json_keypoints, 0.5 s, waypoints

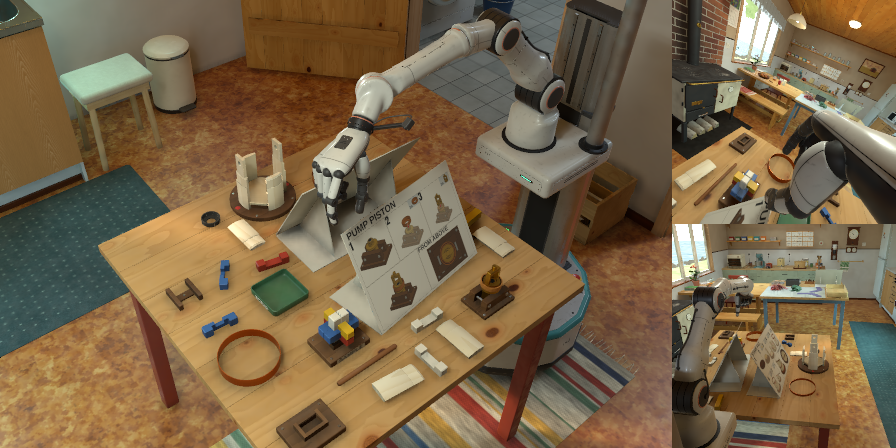R 885 95 348, 18 28 -94, 96 15 23, 44, tips 21 21 177, 21 112 178, 9 62 105, -14 57 94, -30 55 85. Base. Camera 1688 1065 1464, -46 -58 -68, -78 62 0
{"arm": {"points": [862.9, 61.3, 460.6, 853.9, 90.2, 340.2, 915.5, 99.5, 354.8], "thumb": [21.1, 21.3, 176.8], "index": [20.9, 111.8, 177.8], "middle": [9.2, 61.5, 105.1], "ring": [-13.9, 56.9, 93.7], "little": [-30.4, 55.3, 84.9]}, "base": [0.0, 0.0, 0.000]}

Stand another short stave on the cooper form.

{"arm": {"points": [863.5, 61.7, 460.3, 853.4, 91.1, 340.0, 915.5, 100.3, 354.3], "thumb": [21.2, 20.7, 176.8], "index": [20.5, 111.8, 177.8], "middle": [9.3, 61.9, 104.0], "ring": [-13.9, 57.7, 93.2], "little": [-30.1, 55.4, 85.0]}, "base": [3.0, 19.2, 0.000]}
